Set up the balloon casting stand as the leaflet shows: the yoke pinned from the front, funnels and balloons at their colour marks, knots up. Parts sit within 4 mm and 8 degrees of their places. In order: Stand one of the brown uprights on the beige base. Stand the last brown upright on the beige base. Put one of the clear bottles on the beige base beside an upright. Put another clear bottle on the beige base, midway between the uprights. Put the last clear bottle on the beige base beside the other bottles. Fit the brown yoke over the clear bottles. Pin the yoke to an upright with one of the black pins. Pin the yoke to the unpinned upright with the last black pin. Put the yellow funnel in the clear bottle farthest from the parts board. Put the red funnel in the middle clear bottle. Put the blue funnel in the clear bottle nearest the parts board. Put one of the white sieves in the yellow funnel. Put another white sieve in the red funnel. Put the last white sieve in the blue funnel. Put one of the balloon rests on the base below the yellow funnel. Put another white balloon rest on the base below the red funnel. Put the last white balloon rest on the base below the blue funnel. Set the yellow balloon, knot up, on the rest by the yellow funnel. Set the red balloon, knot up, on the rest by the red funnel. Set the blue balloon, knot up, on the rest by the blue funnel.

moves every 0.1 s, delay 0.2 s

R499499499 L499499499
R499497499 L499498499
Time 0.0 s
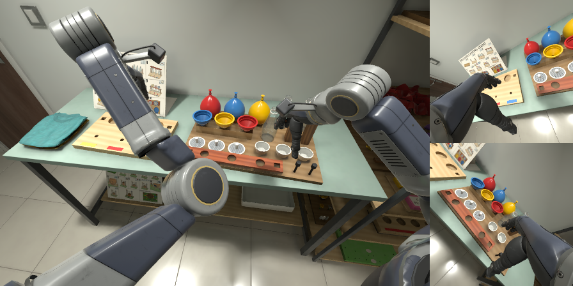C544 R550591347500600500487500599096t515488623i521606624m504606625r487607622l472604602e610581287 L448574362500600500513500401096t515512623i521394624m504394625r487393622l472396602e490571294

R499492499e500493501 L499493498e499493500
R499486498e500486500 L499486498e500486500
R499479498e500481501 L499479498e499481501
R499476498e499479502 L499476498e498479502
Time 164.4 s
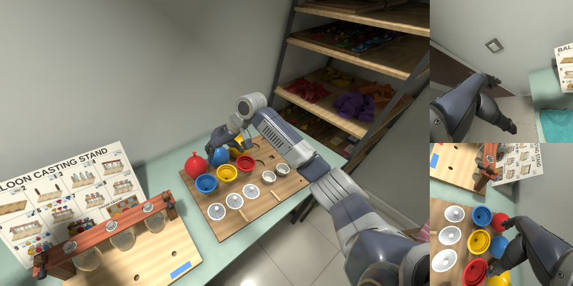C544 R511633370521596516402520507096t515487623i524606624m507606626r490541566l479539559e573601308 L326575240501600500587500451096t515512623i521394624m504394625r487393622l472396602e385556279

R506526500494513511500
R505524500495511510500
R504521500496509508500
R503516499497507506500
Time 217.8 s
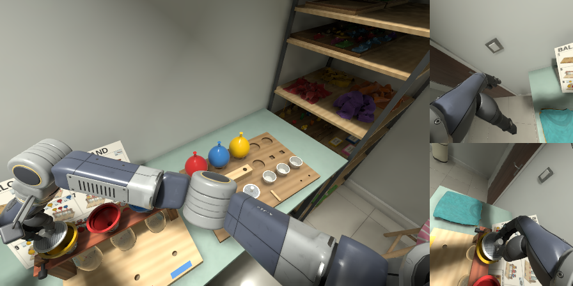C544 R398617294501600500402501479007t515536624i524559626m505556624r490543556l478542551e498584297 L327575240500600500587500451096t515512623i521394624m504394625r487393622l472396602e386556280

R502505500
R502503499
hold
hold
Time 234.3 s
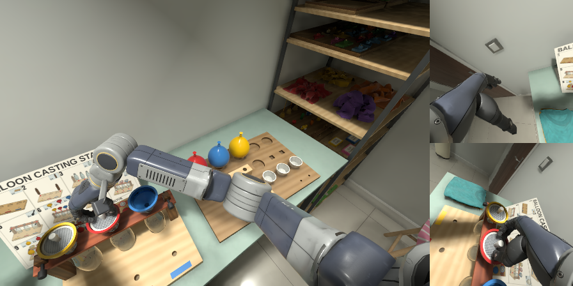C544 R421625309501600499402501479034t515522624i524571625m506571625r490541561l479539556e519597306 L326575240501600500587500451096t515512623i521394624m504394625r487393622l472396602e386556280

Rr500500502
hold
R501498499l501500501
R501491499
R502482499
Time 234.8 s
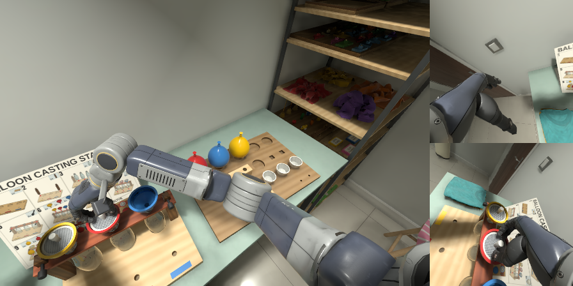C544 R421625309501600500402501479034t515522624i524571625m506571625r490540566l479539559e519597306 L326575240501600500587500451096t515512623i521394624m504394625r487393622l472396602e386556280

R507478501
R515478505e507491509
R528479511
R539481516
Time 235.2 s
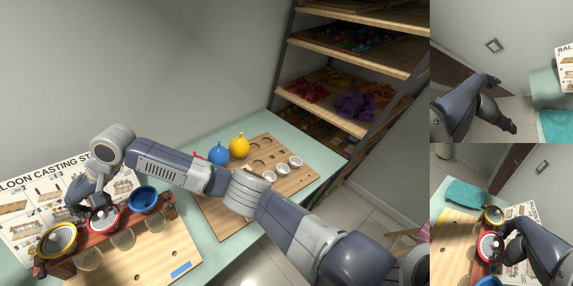C544 R424617310501600500402501479034t515522624i524571625m506571625r490540566l479539559e520594309 L326575240501600500587500451096t515512623i521394624m504394625r487393622l472396602e386556280

R546488518
R549494519
R550503520
R549510520e537514499
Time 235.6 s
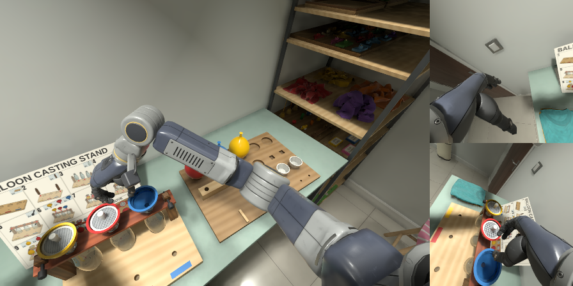C544 R442612318500600500402500479034t515522624i524571625m506571625r490540566l479539559e533597312 L326575240501600500587500451096t515512623i521394624m504394625r487393622l472396602e386556279

R548515520e537515496
R546519519500500500500e534516491
R545522518
R544524518
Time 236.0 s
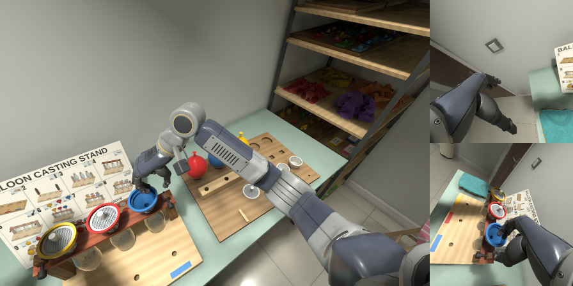C544 R463618327500600500402500479034t515522624i524571625m506571625r490540566l479539559e550605310 L326575240501600500587500451096t515512623i521394624m504394625r487393622l472396602e386556279

R544526518
R543526518500501499500
R543525518
R544525518
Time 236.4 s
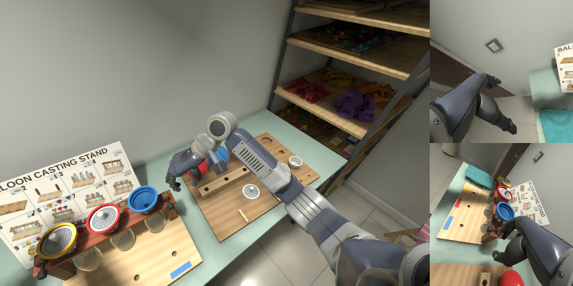C544 R482629335500600500402500480034t515522624i524571625m506571625r490540566l479539559e561612302 L326575240501600500587500451096t515512623i521394624m504394625r487393622l472396602e385556279

R545524518
R544524518e519504489
R544524518
R544524518
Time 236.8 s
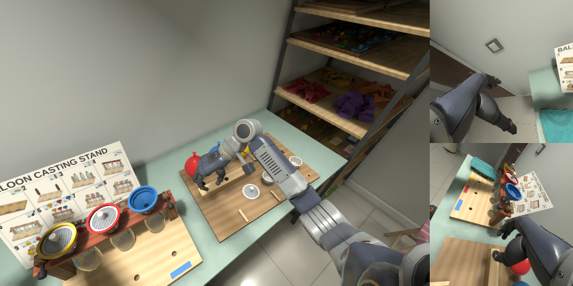C544 R501640343500600500402500480034t515522624i524571625m506571625r490540566l479539559e570616296 L326575240501600500587500451096t515512623i521394624m504394625r487393622l472396602e385556279

R543525518
R543525518501500500500
R543525518
R541525517
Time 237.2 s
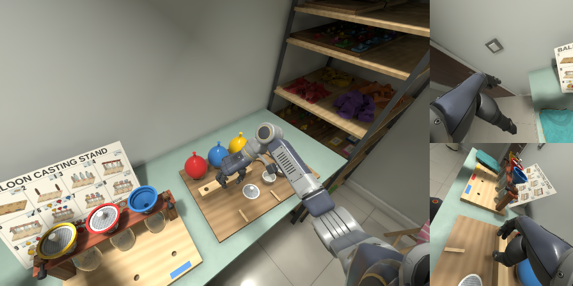C544 R520652352500600500402500480034t515522624i524571625m506571625r490540566l479539559e575617293 L326575240501600500587500451096t515512623i521394624m504394625r487393622l472396602e385556279

R535522514
R528518511500501500500
R521513508
R515510505
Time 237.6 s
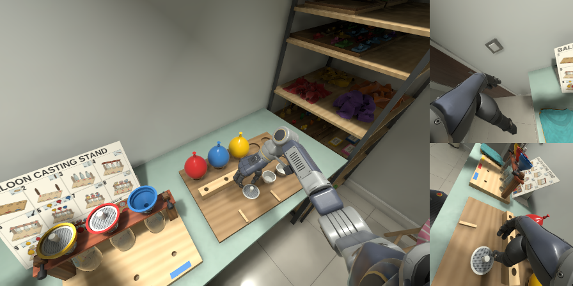C544 R535662358500600500402500481034t515522624i524571625m506571625r490540566l479539559e577615293 L326575240501600500587500451096t515512623i521394624m504394625r487393622l472396602e385556279

R508508503
R504507501
R502505500
R501504499
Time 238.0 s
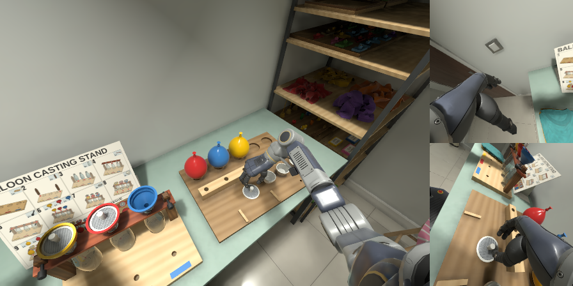C544 R539666360500600500402500481034t515522624i524571625m506571625r490540566l479539559e578614294 L326575240501600500587500451096t515512623i521394624m504394625r487393622l472396602e385556279

R500502499
hold
hold
hold
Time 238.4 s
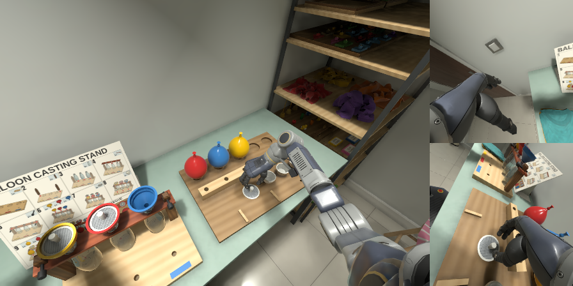C544 R539667360500600500402500481034t515522624i524571625m506571625r490540566l479539559e577614294 L326575240501600500587500451096t515512623i521394624m504394625r487393622l472396602e385556279

hold
R501508499
R500517498e499500502
R500519498
R501515499
R501508499
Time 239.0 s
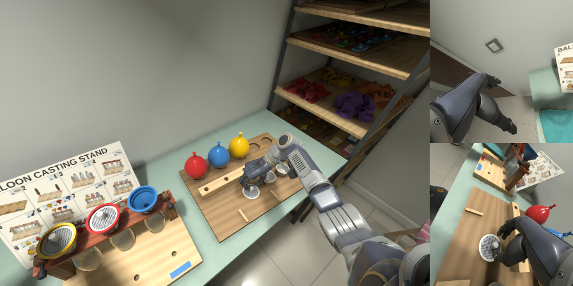C544 R539672360500600500402500481034t515522624i524571625m506571625r490540566l479539559e577614294 L326575240501600500587500451096t515512623i521394624m504394625r487393622l472396602e385556279

R501502499
hold
hold
Rt500505500i500495500m500495500
hold
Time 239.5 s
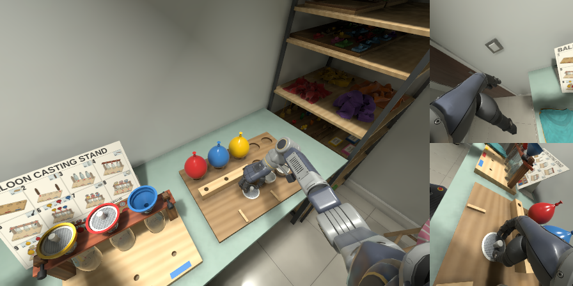C544 R539675360500600500402500481034t515522624i524571625m506571625r490540566l479539559e576614295 L326575240500600500587500451096t515512623i521394624m504394625r487393622l472396602e385556279

R501500499t500505500i500495500m500495500
Rt500504500i500495500m500495500
Rt500504500i500495500m500495500
Rt500504500i500495500m500495500
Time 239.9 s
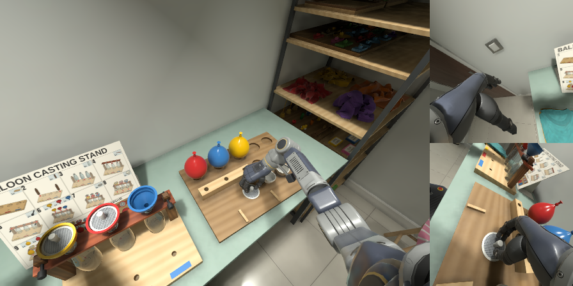C544 R539675360500600500402500481022t515528624i524565625m506565625r490540566l479539559e576614295 L326575240500600500587500451096t515512623i521394624m504394625r487393622l472396602e385556279

Rt500504500i500495500m500495500
Rt500504500i500495500m500495500
Rt500505500i500494500m500495500
Rt500500499i500498500m500495500
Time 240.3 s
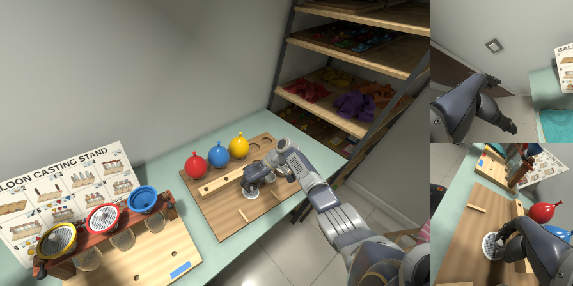C544 R539675360500600500402500481011t515533625i524559626m506559625r490540566l479539559e576614295 L326575240501600500587500451096t515512623i521394624m504394625r487393622l472396602e385556279

Rt501505499i499497499m500498499
Rt501511496i498496497m500497497r500500497l500500498
Rt501515496i498495498m500497497
Rt501511497i499496498r500500497l501500497
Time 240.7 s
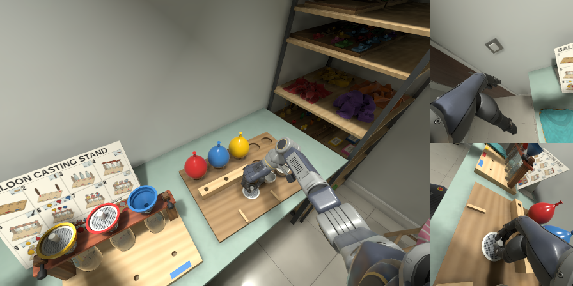C544 R539675360500600500402500481009t515533624i524557625m506557625r490540565l479539559e576614295 L326575240501600500587500451096t515512623i521394624m504394625r487393622l472396602e385556279

R500495499t501509497i499495498r500500497
R498486498i499494498r500500497l501500498
R491478495r500500497l500500498
R482472491
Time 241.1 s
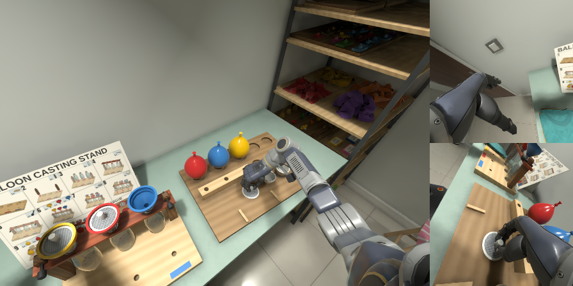C544 R538672360500600500402500481008t515534624i524558625m507557625r490540561l479539556e577614294 L326575240501600500587500451096t515512623i521394624m504394625r487393622l472396602e385556279

R474467488500499500500t501510497r500501497l500500498
R469464487i499494498m499495498l500501498
R467463486l500501498
R466464485t501512497i499493498r499501498e496497506
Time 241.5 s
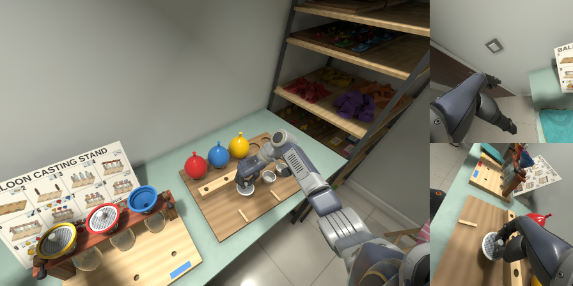C544 R528658356500600500402500480008t515534624i524558625m506557625r491541558l479540553e576616293 L326575240500600500587500451096t515512623i521394624m504394625r487393622l472396602e385556279

R465465485t501513496m500495498l500501499
R465465485i498493498r500501499l500501499
R464466485m500494498r500502499
R463467485i498492497
